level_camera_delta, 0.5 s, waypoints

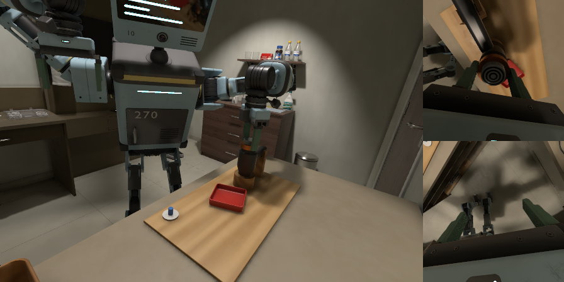R -369 66 569, 0 100 0, -93 0 -36, 110. L 145 210 630, 0 100 0, 25 0 -97, 58. Base. Camera 375, 3 32 95, 100 -9 0

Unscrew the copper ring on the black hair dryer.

R500500500 L500500500500383500490 B500500500
